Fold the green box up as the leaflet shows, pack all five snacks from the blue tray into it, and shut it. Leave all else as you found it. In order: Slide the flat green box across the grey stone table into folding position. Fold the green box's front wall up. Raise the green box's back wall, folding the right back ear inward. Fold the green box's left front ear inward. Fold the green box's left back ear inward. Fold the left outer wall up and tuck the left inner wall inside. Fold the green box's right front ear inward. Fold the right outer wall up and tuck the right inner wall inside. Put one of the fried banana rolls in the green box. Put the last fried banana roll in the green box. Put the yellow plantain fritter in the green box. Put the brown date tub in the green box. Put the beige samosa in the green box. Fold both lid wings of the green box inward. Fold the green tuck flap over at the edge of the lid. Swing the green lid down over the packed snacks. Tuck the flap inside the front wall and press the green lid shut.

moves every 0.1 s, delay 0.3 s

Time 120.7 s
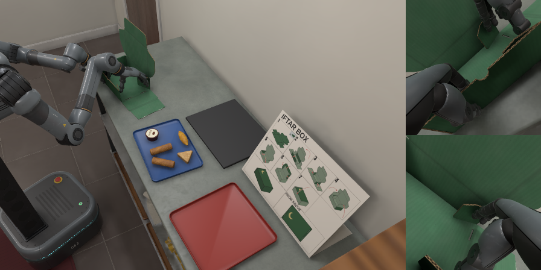C547 R417770584500600500580499560096t522487622i529605624m506607625r482607621e365760493 L376777606500600500413500450000t516461623i524447625m506448624r487451621e268744617

R508500483507486497500t499512500i499490500m500488500r501489500
R505499486508485497500t499513500i499489500m500488500r501489500
R504499486509485498500t500512500i499489500m500488500r501489500
R505500486509485498500t500501500i500501500m500499500r501493500 Lm500505498
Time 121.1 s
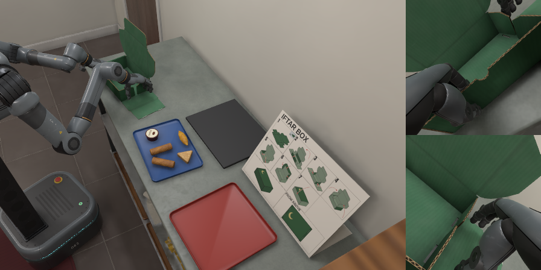C547 R423769574503600508571493570074t517501624i528590625m506593625r483594621e364761481 L376777606500600500413500450000t516461623i524447625m506448624r487451621e268744617

R505500486508485497500t501514498i500495499m500496499r501493500
R505499486508485497500t500499500i500497500m500497500r500498500
R505500486509485498500t500502500i500495500m500495500r500496500
R505500486509485498500t500502500i500498500m500499500
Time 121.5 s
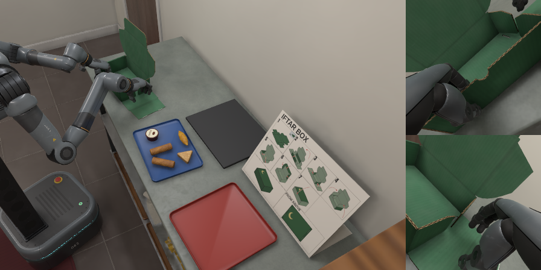C547 R425769568504598521553480582054t517512624i527582625m506583625r484582621e362759469 L376777606500600500413501450000t516461623i524447625m506448624r487451621e268744617

R506500486508484497500t501517497i499491498m500497499
R506500486508484497500t499500500i500499500m500498500
R506500486509485498500t499495501
R506500486509485498500i500504501
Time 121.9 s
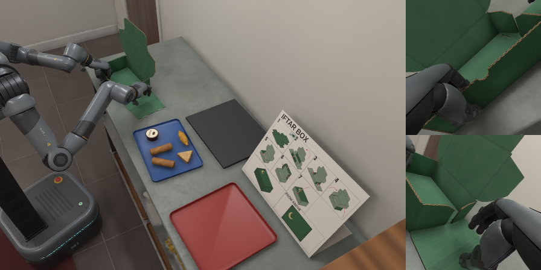C547 R427768562502594535532467589043t517518623i526577625m506579624r485577621e363755459 L376777606500600500413501450000t516461623i524447625m506448624r487451621e268744617

R505500486508485498500i500502500
R505500486508484498500
R506500487509484498500
R507502486508485497500 Lr501508495
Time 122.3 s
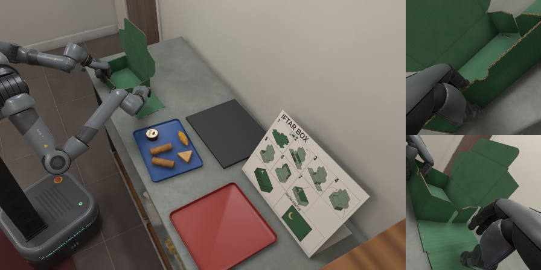C547 R429767556498589546509454588043t516517624i526576625m506577624r485577621e365752455 L376777606500600500413501450000t516461623i524447625m506448624r487451621e268744617

R507505486507486497500
R507511488505491499500
R506515491502496500500
R503512496
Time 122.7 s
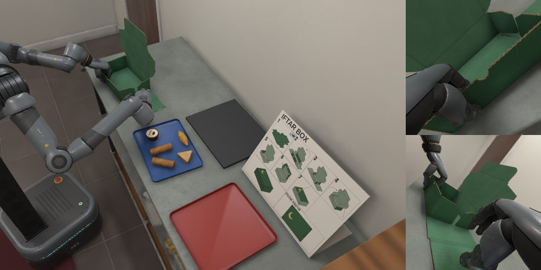C547 R431767550490583556488444582044t516517624i526577625m506577624r485577621e369752458 L376777606500600500413501450000t516461623i524447625m506448624r487451621e268744617

hold
hold
hold
R501502501 L502493500
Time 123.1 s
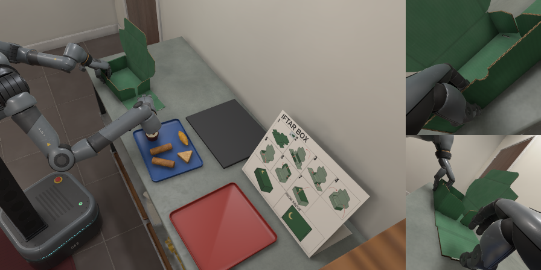C547 R433772547487581558482441579044t516517624i526577625m506577624r485577621e369752459 L376777606500600500413501450000t516461623i524447625m506448624r487451620e268744617

R500502502500501500500 L504482501
L506473503
R499500501 L504474503
R495500507 L502483502
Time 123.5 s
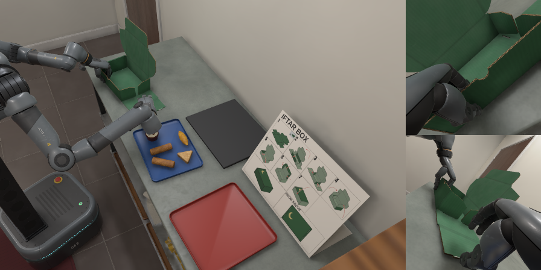C547 R433772548488581558483441579044t516517624i526577625m506577624r485577621e369752459 L377773606500600500413500450000t516461623i524447625m506448624r487450621e269743617

R490500514
R488500517 L500499500
R488500516
R493500509
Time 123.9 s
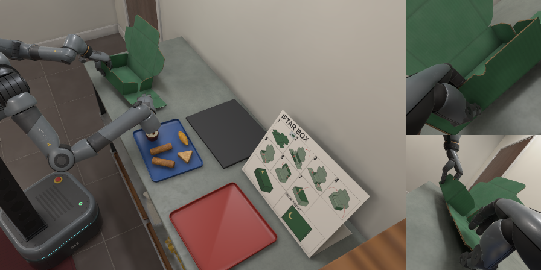C547 R431772551488581558483441579044t516517624i526577625m506577624r485577621e368753459 L378766607500600500413500450000t516460623i524446625m506448624r487450621e272741618

R497498504500499500500t501500500 L499502500
R499486507500495500500 L498512499
R499473514500491500500 L496523498
R497467518498491500500 L495529497
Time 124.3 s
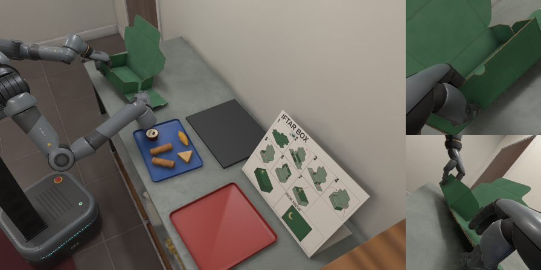C547 R427772555488581557483441579044t516516624i526577625m506577624r485577621e367754460 L378766607500600500413500450000t516460623i524446625m506448624r487450620e272741618

R494467520497492499500 L495528497
R490470522496493499500 L497517498i498523489r500504497e494502499
R489472525495493498500t500502499 L497509498
R488477528495493497500t499503499 Lm500504498r500502499
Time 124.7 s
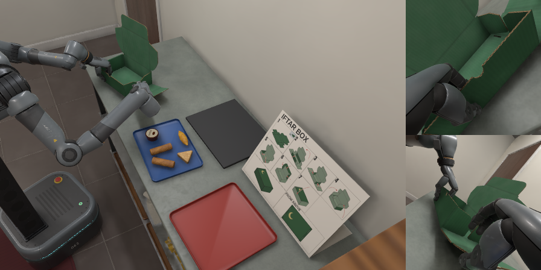C547 R426759562481582554472443577046t517515624i526577625m506577624r485577621e376750465 L377776606501600500413501450000t517460623i524445625m506448624r487454619e268744616

R486481531494493497500 L498507499
R484484532494494498500
R486488528495495498500t500503500
R498496507498500499500
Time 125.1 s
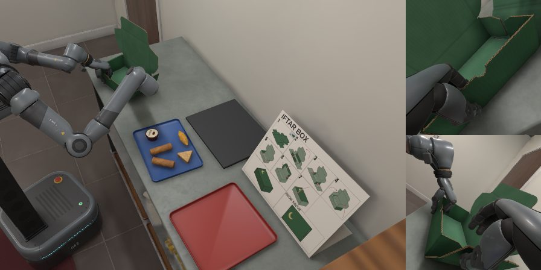C547 R420749574479587544462451578045t516516623i526577625m506577624r485577621e385745473 L377777606501600501414501450000t517460623i524445626m506448624r487453619e268744616

R511502483501505500500
R517505470503507501500
R518506469503508501500
R518507470503508501500t501501500
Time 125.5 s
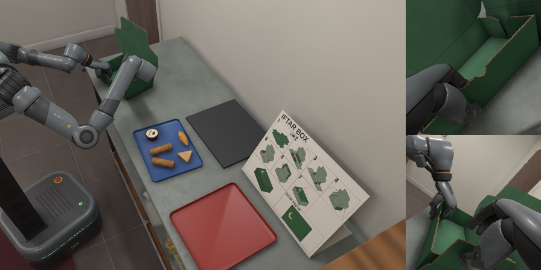C547 R419747577480589541461455580043t516517623i526577625m506577624r485577621e387743475 L377777606501600500414501450000t517460623i524445626m506448624r487453619e268744616

R518506470502508501500
R522506465501509501500t501500500
R526507460499509500500t500499500 Lt504467482i498524488r500501499
R529507457498509500500
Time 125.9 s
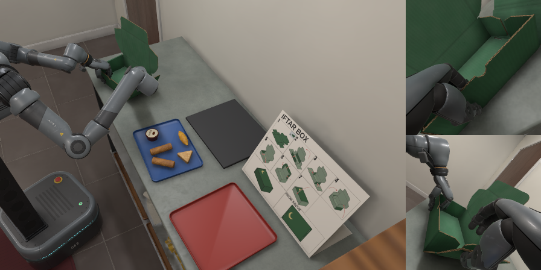C547 R427749563484587547471450582043t517518623i526577625m506577624r485577621e382745465 L377777606501600500414501450000t517460623i524445626m506448624r487453619e268744616

R527506460497509500500
R517504476498506500500
R506502492
Lt503468483m500505498r500501500
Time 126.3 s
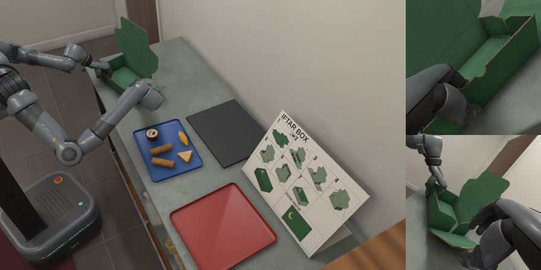C547 R438752546490588547483452586043t517517623i526577625m506577624r485577621e378744457 L377777606501600501414501450000t517460623i524445626m506448624r487452618e268744616

R500500501
hold
hold
hold
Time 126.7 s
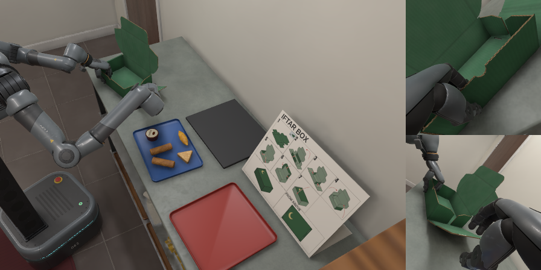C547 R440752543491588547484452587043t517517623i526577625m506577624r485577621e378744456 L377777606501600501414501450000t517460623i524445626m506448624r487452619e268744616

R501500502
hold
R500500501
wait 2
R516513512500494500500
R529528523500488500500
R522540522500489500500
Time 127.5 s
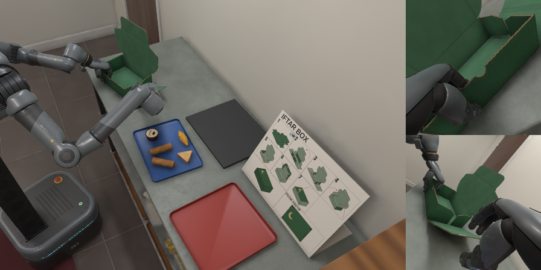C547 R440752544491588547484453587043t517517623i526577625m506577624r485577621e378744456 L377777606501600501414501450000t517460623i524445626m506448624r487452619e268744616

R505542517500494500500
R489525517502496500500
R481505523503495501500
R480489526504491501500
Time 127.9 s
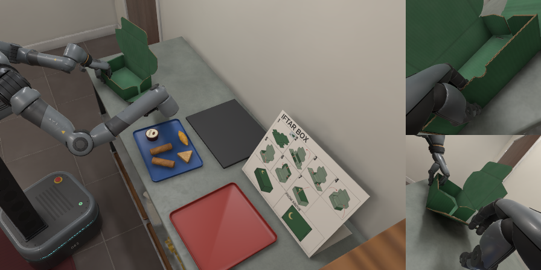C547 R447767552484588546473452583043t517517623i526577625m506577624r485577621e387742470 L376777605501600500414501450000t517460623i524446625m506448624r487452619e268744616

R481481527504486502500
R483478527503484502500 Li498524488r500501500
R483480528502483502500
R482484529502484501500
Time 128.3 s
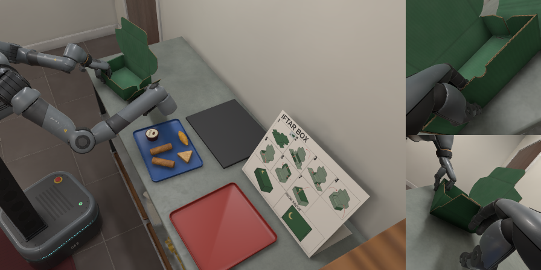C547 R438764562476585548462447576043t517517623i526577625m506577624r485577621e388743476 L376777605501600500414501450000t517460623i524445625m506448624r487451619e268744616

R483489530501486501500
R484495529500489500500
R486499528499493499500
R487505526498497498500m500502500
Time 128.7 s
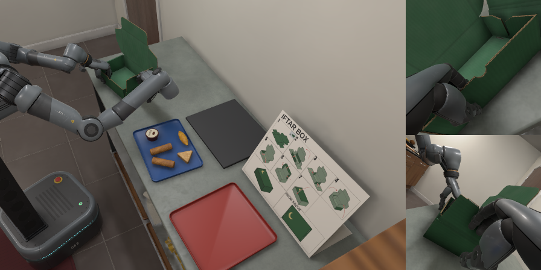C547 R430757575464583543447444563043t517517623i526577625m506576624r485577621e393739489 L376777605501600501414501450000t517460623i524445625m506448624r487451620e268744616

R489509523497500497500
R492513520495500496500
R496516518493500494500m500501501
R500519514491501491500i500502500
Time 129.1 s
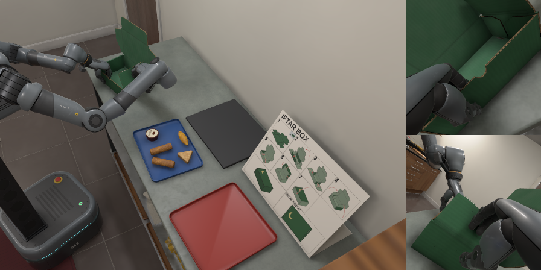C547 R424758585464585539441447561042t517517623i526575624m506577624r485577621e393738496 L376777605501600501414501450000t517460623i524445625m506448624r487451620e268744616

R503520510488501489500
R506518505487500488500
R507515502486500487500
R506515502487501487500
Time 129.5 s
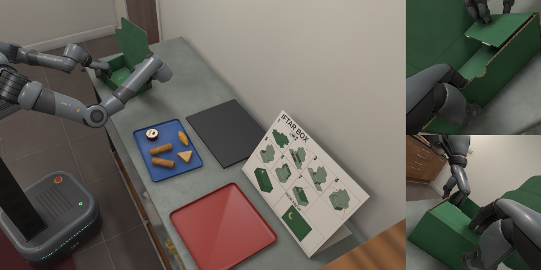C547 R423765591474593527436463567044t517517623i526577624m506578625r485577621e393737500 L376777605501600500414501450000t517460623i524445625m506448624r487451620e268744616

R503515503488501488500t500502500i500500501m500499499r500499500
R501515503489500490500t500504500
R499514503491500492500e502497503
R499513503495500495500t500504500
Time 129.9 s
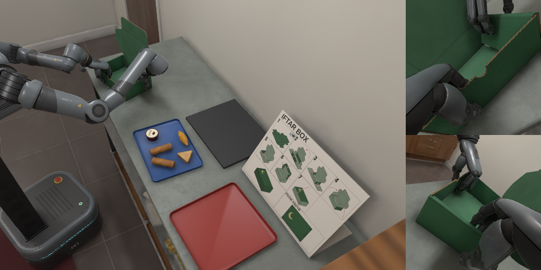C547 R425770591492599509431488572046t517517623i527579625m506579625r485577621e395734503 L376777605501600500414501450000t517460623i524445625m506448624r487451620e268744616

R501510501t500503500i500499499
R501506499504500497500t500503500
R500502498508500495500
R500500498509500494500t500502500
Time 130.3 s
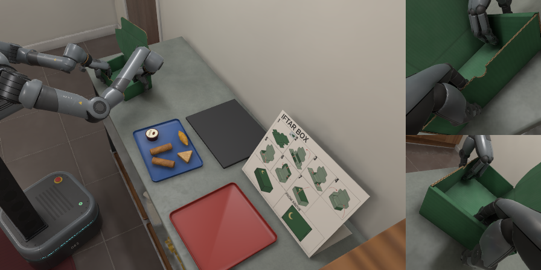C547 R425775592500600501431499572041t517522623i527580625m506579624r485577621e395734504 L376777605501600500414501450000t517460623i524445625m506448624r487451620e268744616

R500500499509499494500t500502500i500500501m500500501
R500500499510499494500t500502500
R500500499510499494500t500502500
R500500499509499494500t500502500i500500499m500499499
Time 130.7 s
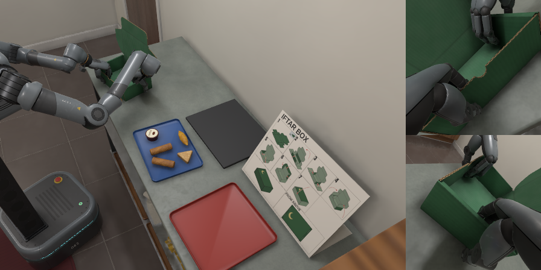C547 R425775592508599513430496572039t517524623i527581625m506579625r485577621e393738496 L376777605501600500414501450000t517460623i524445625m506448624r487451620e268744616

R500500499509500495500t500502500 Lt502468483i498525487r500501500
R500500500508499495500
R500501500507499495500t500502500
R501500499507499496500i500499500
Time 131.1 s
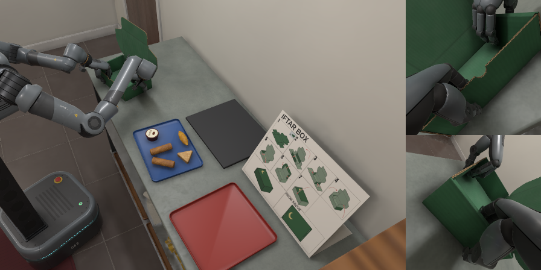C547 R425775591517595528429492570038t517527623i527582625m506580624r485576621e390742489 L376777605501600500414501450000t517460623i524445625m506448624r487451620e268744616

R501500499506499496500i500499500
R500500500506499496500t500501500i500499500
R500501500506499496500
R500501500506499496500
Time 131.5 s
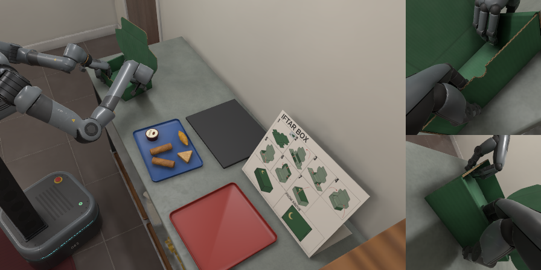C547 R425774591523590537428490568036t517529623i527583624m506579624r485576621e388745485 L376777605501600500414501450000t516460623i524446625m506448624r487451620e268744616

R500501499506499496500i500499500
Rt499501500
Rt500497500
Rt500505498i499494500m500498500r500499499
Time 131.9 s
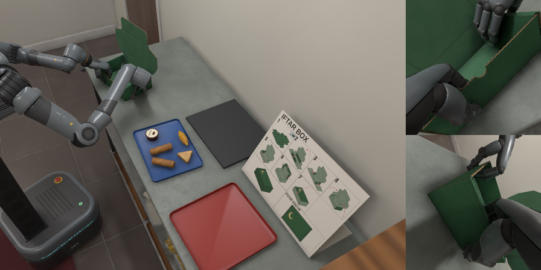C547 R425774591528584546426488566036t517529623i527584624m506579624r485576621e385747481 L376777605501600500414501450000t516460623i524446625m506448624r487451620e268744616

Rt502517494i499487499m500494499r500497499
Rt503529489i498480498m500491498r500496499
Rt503525489i499481497m500492498
Rt503521492m500493499r500496500
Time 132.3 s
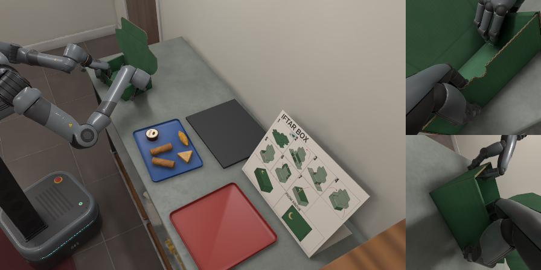C547 R425774591528584547426488566028t517535621i527581624m506577624r485575621e385747481 L376777605501600500414501450000t516460623i524446625m506448624r487451620e268744616

Rt503523490i499483497m500493499r500496500
Rt503523489r500496500
R501500501t504525488i499481496m500491498r500496499
R502500500
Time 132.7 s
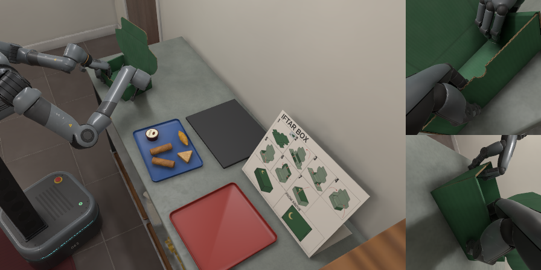C547 R425774591528584546426488566018t517540621i526576624m506572624r485570620e385747481 L376777605501600500414501450000t516460623i524446625m506448624r487451620e268744616

R502500500500500500500r500497500
hold
Rt504525487i499481495m500490497
Rr500496499
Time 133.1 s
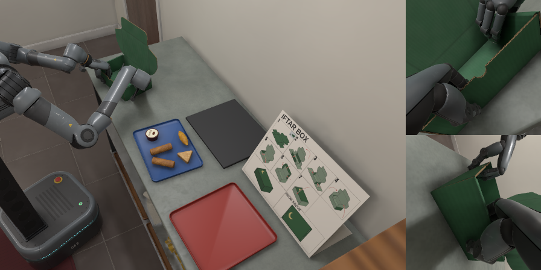C547 R425774591528584547426488566017t517540621i526575624m506572624r485568620e385747481 L376777605501600500414501450000t516460623i524446625m506448624r487451620e268744616

hold
hold
R500499501
R500497501t504525488i499487497r500497500
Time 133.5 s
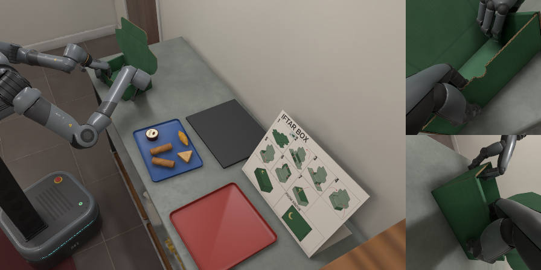C547 R426774591528584547426488566011t517542620i526571624m506569623r486567620e385747481 L376777605501600500414501450000t516460623i524446625m506448624r487451620e268744616

hold
Ri499487497m500493499r500496499
Rt504524488i499487497m500492499r500495499
Rt504524488
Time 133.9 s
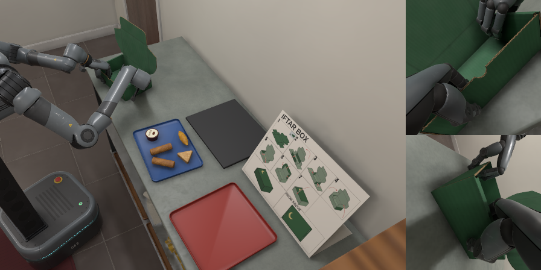C547 R426774590528584547426488566007t517544620i525568623m506567622r486566621e385747481 L376777605501600501414501450000t516460623i524446625m506448624r487451620e268744616

Rm500493498
Rt504525487i499489496m500492497r500495499
hold
Rt505525487i499488497r500494498
